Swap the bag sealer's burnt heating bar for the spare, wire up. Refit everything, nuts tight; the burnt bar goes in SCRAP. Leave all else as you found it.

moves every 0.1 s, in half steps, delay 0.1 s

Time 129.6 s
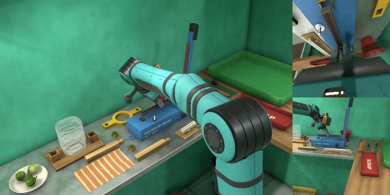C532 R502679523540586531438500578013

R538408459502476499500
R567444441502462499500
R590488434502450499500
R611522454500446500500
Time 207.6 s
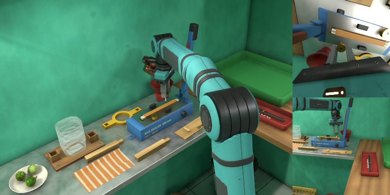C532 R508680538500600500458500409026

hold
R501498497
R501500497
R501504497
R501508497
R501510497
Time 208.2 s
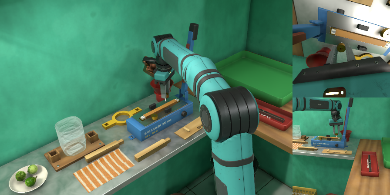C532 R508681539500600500457500410026

R501508497
R501508497
R501506497
R499506498
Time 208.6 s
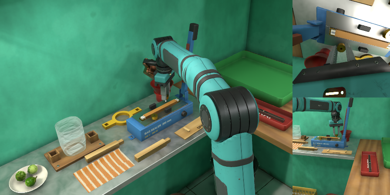C532 R508684538500600500457500410026

R499504498
hold
hold
R499500498500540500500
R501500497500582500500
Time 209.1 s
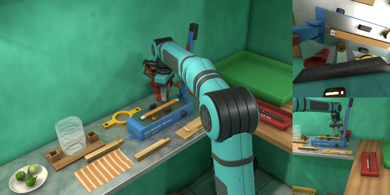C532 R508684538500600500456500410026

R501500497500608500500
R501500497500612500500
R499500498500612500500
R499500498500610500500
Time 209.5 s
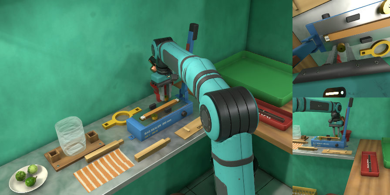C532 R508685538500600500410500456026

R499498498500588500500
R499498498500556500500
R501498497500492500500
R502498499500434500510
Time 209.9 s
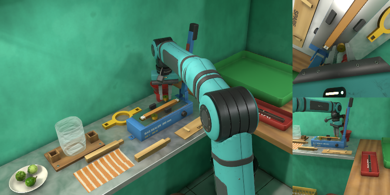C532 R508685538500600500400500504026

R502498499500396500507
R499498498500386500500
R500496496500386500500
R500494496500386500500
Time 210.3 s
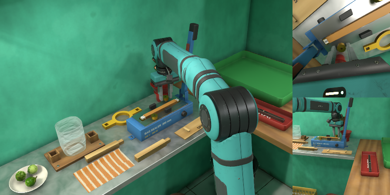C532 R508685539500600500417500444033

R501496497501386502500
R501496497501386502500
R501498497500386500500
R501496497500398500500
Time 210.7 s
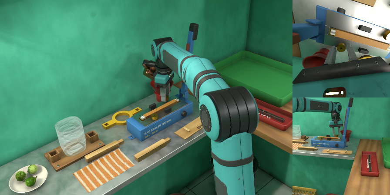C532 R508685538500600500477500403033

R499498498500470500500
R502496499500550500487
R501498497500602500500
R501498497500618500500
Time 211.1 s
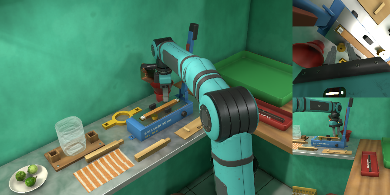C532 R508685538500600500494500400026

R501496497500620500500
R501496497500620500494
R501496497500618500500
R501496497500618500500
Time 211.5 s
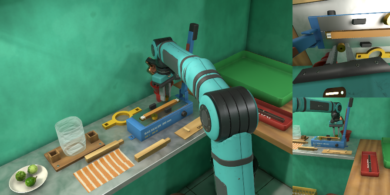C532 R508685538500600500420500440026

R501496497500620500500
R501496497500606500500
R501496497500534500500
R501496497500452500510
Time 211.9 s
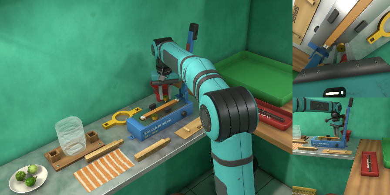C532 R508685538500600500400500506026

R501496497500398500508
R501496497500382500500
R499498498500380500500
R499498498500380500500
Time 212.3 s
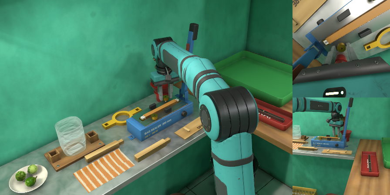C532 R508684538500600500415500448034

R501498497501380502500
R501496497501382502500
R501496497500382500500
R499496498500396500500
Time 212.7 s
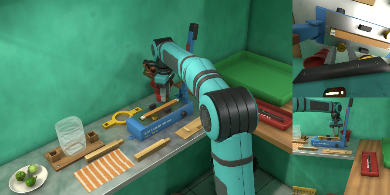C532 R508685538500600500476500403034

R501498497500466500500
R501496497500548500487
R501496497500602500500
R499498498500618500500
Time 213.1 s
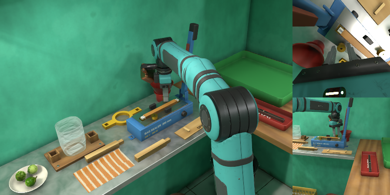C532 R508685538500600500486500401026

R499498498500620500500
R499498498500620500500
R499498498502620499494
R501498497502620499500
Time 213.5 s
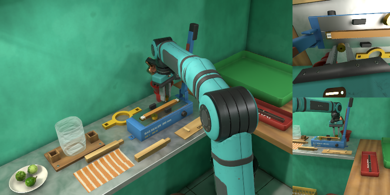C532 R508685538500600500420500439026

R501498497502620499500
R501498497500604500500
R501496497500532500500
R501496497500452500510
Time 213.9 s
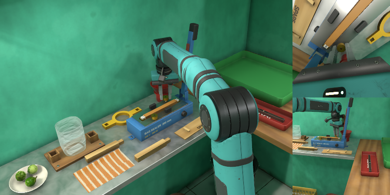C532 R508685538500600500400500506026

R499496498502398499507
R499498498500382500500
R501498497500380500500
R501498497500382500500
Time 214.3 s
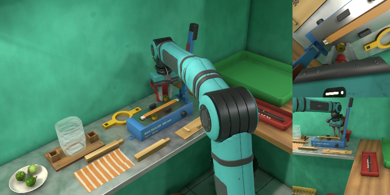C532 R508685538500600500410500456033

R501496497501382502500
R501496497501382502500
R501496497500380500500
R501496497500394500500
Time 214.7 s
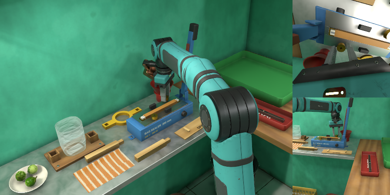C532 R508685538500600500476500403033

R501496497500466500500
R501498497500546500487
R501498497500598500500
R499498498500614500500
